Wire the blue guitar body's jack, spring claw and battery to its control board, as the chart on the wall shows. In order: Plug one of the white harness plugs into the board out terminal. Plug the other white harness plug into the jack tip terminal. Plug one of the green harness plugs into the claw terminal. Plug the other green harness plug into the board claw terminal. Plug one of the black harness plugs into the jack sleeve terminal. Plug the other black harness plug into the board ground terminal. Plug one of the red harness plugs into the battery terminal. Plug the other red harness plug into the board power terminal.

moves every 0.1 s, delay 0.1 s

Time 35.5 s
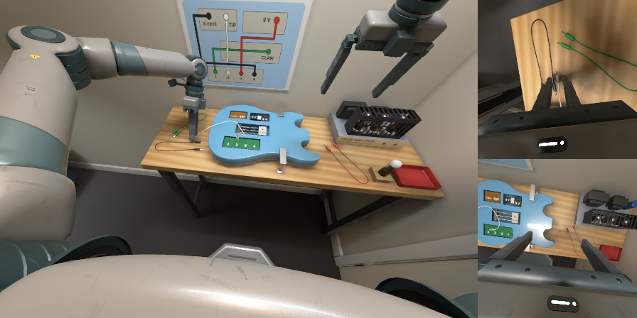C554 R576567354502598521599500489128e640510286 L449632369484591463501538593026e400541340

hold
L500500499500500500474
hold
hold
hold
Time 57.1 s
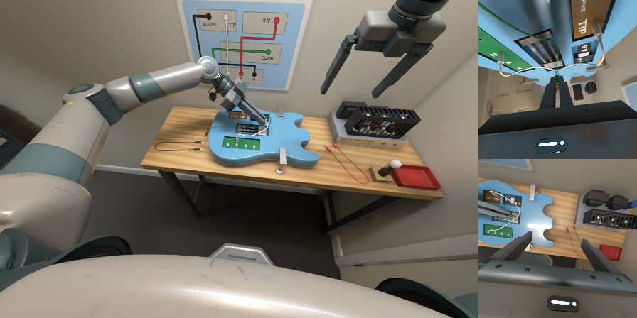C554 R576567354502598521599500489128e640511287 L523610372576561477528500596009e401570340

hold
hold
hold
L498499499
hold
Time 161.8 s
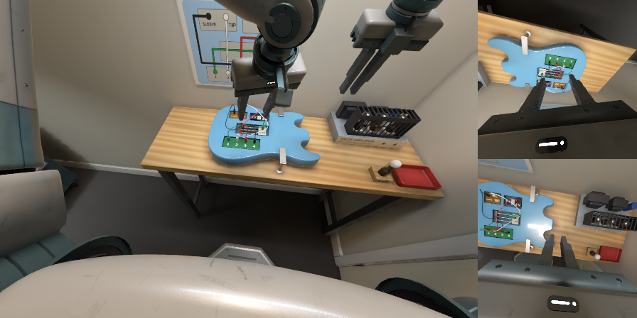C554 R575567356502598520599500489017e640528295 L509578341490590543403500476037e441485326

L498556508528500506500
L498562507525500506500
L498563505522501505500
L498556503516501503500e564553512
L498545501510501501500e537556518
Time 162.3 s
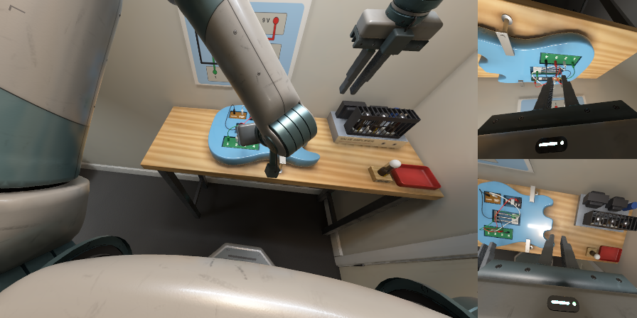C554 R575567356502598520599500489017e639528296 L507602344482567572403499476023e474498329

L498531499505500500500e516545518
L498519499
L499510499
hold
hold
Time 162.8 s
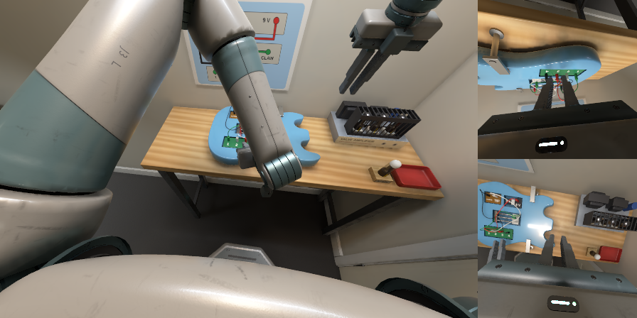C554 R575567356502598520599500489017e639528296 L507613345482562577403500476023e478510333

L499500499
hold
hold
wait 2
L498502505
L496504512
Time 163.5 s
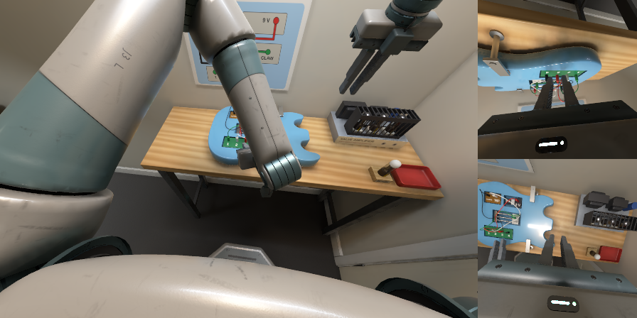C554 R575567356502598520599500489017e639528296 L507614345482562576403500477023e478510333

L495507518
L495508519
L495509519
L495508518
L496505513
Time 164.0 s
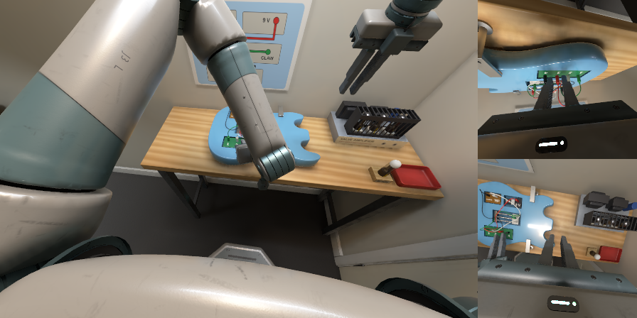C554 R575567356502598520599500489017e639528296 L506617353481562576403500476023e474512336

hold
hold
L498499500500500501478
hold
hold
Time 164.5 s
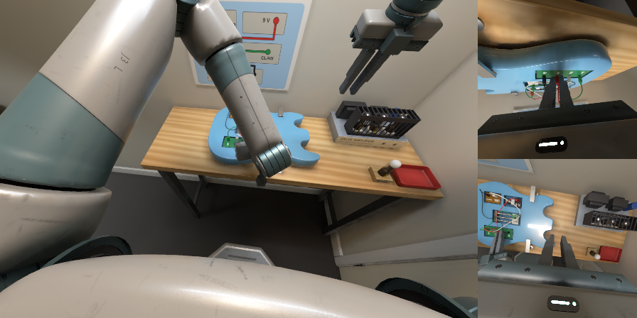C554 R575567356502598521599500489017e639528296 L505618355481562576403499477009e473513336

L499499499
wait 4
L499503499e497508504
L499507499e496515507
L499510499e493521510
L498514499e492523511
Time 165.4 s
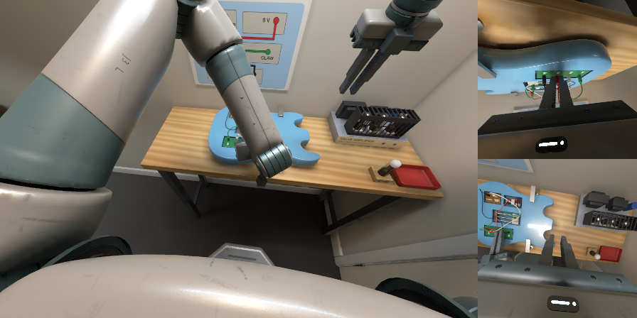C554 R575567356502598521599500489017e639528296 L505618355481561577403499476009e473515338

Le492518509
L498513499497501499500
hold
hold
hold
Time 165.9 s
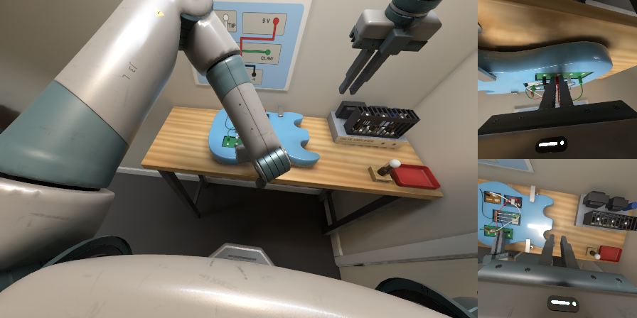C554 R575567356502598521599500489017e639528297 L505619355481559579403500477009e472519340

L498505499
L498500499
L498499499
hold
hold
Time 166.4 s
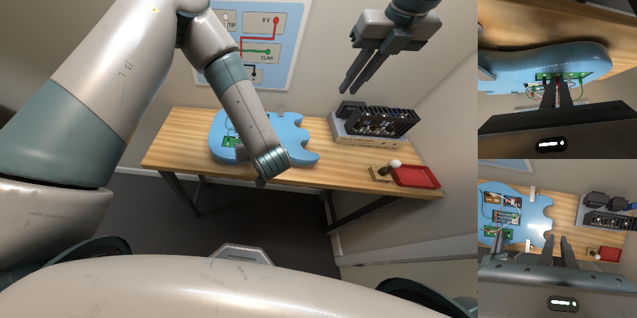C554 R575567356502598520599500489017e639528296 L505619355482561577403500477009e470517339

hold
hold
hold
L499500499500499500510
L499500498500499500509
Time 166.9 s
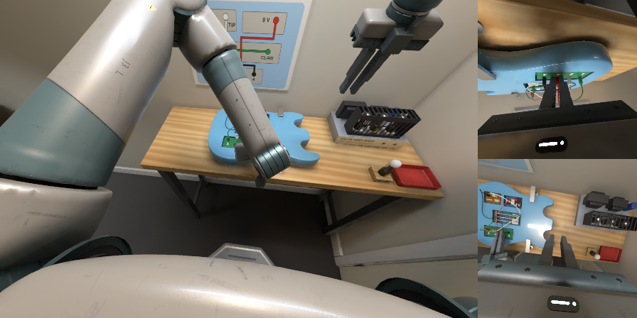C554 R575567356502598521599500489017e639527296 L505619355482562577403500477019e470517339

L501496492
L503490485
L505482476
L506474470500500500540
L505465472500500500540
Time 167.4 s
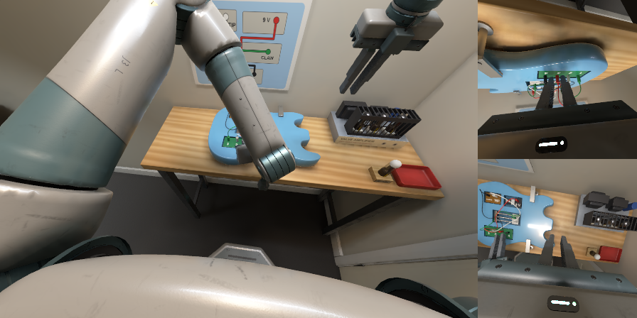C554 R575567356502598520599500489017e639528296 L507614348482562577403500477026e473514337

L505458477499500500534
L507452484492500499500
L513449488485500497500
L522448491480500495500
L531451490479500494500
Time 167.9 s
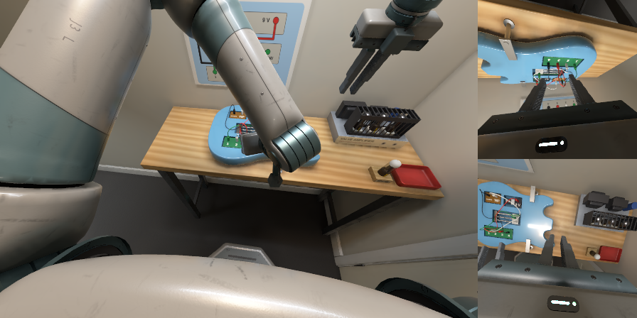C554 R575567356502598520599500489017e639528296 L512595341483572568403499477060e463500333

L541455489479500494500
L547460489481501495500
L546468490484501496500
L539475491487501497500
L527484493491500497500
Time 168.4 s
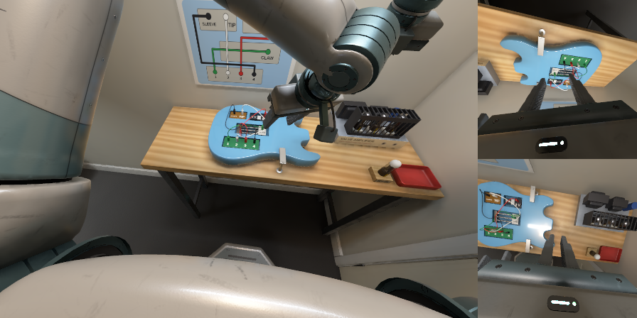C554 R575567356502598520599500489017e639528296 L529580338488588547403499477060e460495331

L515491496495500498500
hold
hold
hold
hold
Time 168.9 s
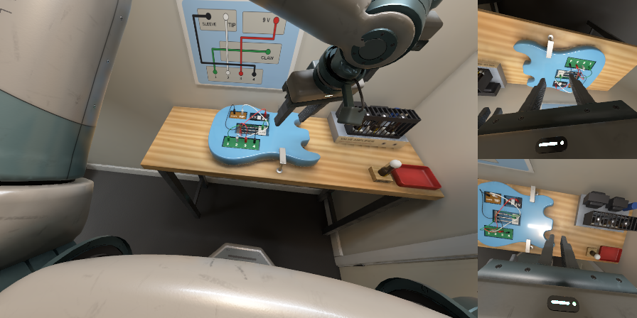C554 R575567356502598520599500489017e639528296 L534578337490590542403500477060e462496331

hold
L499499499
hold
hold
hold
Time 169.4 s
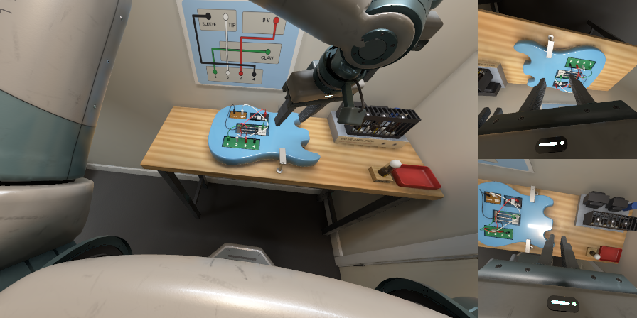C554 R575567356502598520599500489017e639528296 L534578337490590543403500477060e462496331

done
